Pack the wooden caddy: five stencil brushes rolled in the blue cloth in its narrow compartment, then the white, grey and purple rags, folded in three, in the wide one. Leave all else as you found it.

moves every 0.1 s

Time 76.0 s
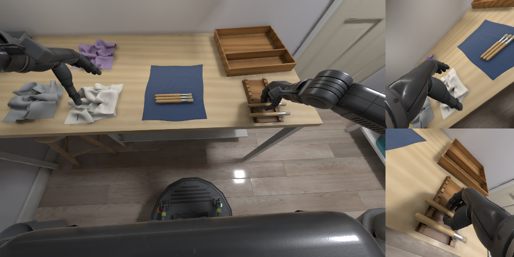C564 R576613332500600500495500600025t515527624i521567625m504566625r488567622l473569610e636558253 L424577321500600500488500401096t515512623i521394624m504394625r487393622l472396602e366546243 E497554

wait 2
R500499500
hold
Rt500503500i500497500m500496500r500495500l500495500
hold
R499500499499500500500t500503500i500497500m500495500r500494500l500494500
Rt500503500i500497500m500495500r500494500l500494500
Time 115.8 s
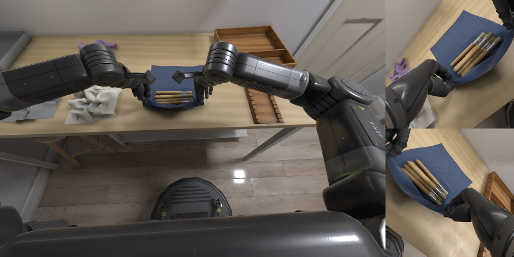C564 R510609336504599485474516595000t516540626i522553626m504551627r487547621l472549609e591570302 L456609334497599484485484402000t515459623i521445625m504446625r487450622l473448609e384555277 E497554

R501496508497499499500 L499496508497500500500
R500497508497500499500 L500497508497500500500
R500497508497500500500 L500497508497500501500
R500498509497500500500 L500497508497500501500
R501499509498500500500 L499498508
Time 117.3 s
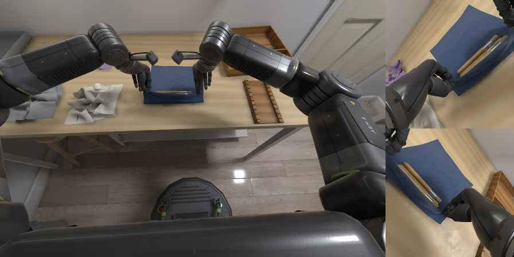C564 R509609348507596474474526593000t516540626i522553626m504551627r487547621l472549609e584568305 L455609345496597474485474405000t515459623i521445625m504446625r487450622l473448609e391555284 E497554

hold
hold
R501497501 L500496501
R501495504e498494502 L500495503
R501493505 L500493505
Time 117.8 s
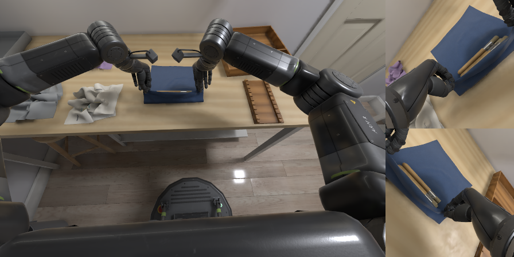C564 R510609349507596474474526593000t516540626i522553626m504551627r487547621l472549609e584567305 L455608346496597475485474405000t515459623i521445625m504446625r487450622l473448609e391555284 E497554

R500494505 L500494505
R500494505 L500493505
R500494505501501499500 L501494504
R501494505 L501494505
R501495505 L500495505500499500500
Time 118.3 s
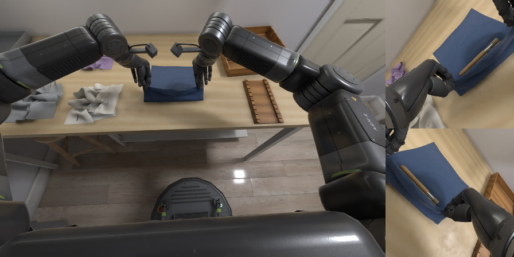C564 R509606352507597475475526593000t516540626i522553626m504551627r487547621l472549609e583565306 L455606349496597474485474405000t515459623i521445625m504446625r487450622l473448609e393554286 E497554

R501495506 L500495506
R500495505 L500495506e503495503
R500495506 L500495506
R500496506 L500496506
R500496506 L500496506
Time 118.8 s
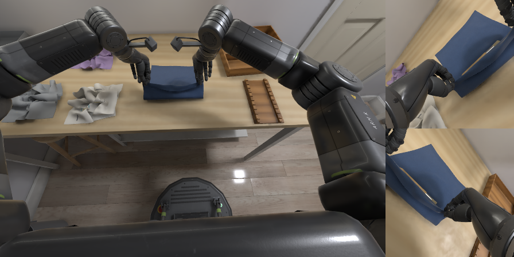C564 R510604355507597475475526593000t516540626i522553626m504551627r487547621l472549609e581564307 L454604352496597474486474405000t515459623i521445625m504446625r487450622l473448609e394552287 E497554

R500497506 L500496506
R500496506 L500496506
R500496506 L500497506
R500496506 L500496506
R501497506 L500496506
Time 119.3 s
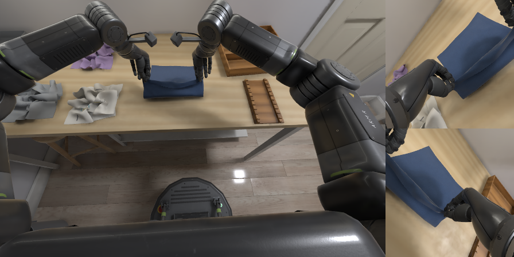C564 R509603359507597475475526593000t516540626i522553626m504551627r487547621l472549609e580563308 L454603356496597474486474405000t515459623i521445625m504446625r487450622l473448609e396551288 E497554

R500496506 L500496506
R500496506 L500497506
R500496506 L500496506
R501497506 L500496506
R500496506 L500496507
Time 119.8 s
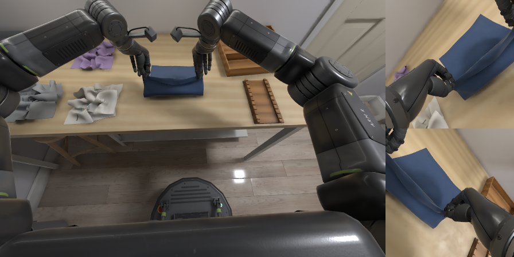C564 R509602362507597475475526593000t516540626i522553626m504551627r487547621l472549609e578562308 L454602359496597474486474405000t515459623i521445625m504446625r487450622l473448609e398551290 E497554

R500496506 L500496507
R500496506 L500496506
R501497506 L500496505
L501497503
L501498501
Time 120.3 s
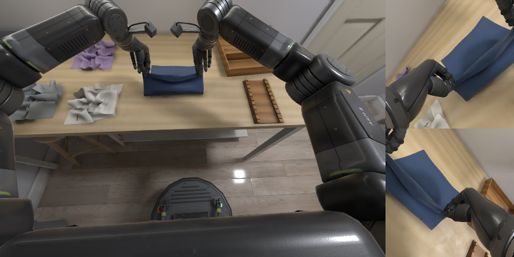C564 R509601365507597475475526593000t516540626i522553626m504551627r487547621l472549609e576561309 L454601362496597474486474405000t515459623i521445625m504446625r487450622l473448609e400551291 E497554

hold
hold
hold
hold
hold
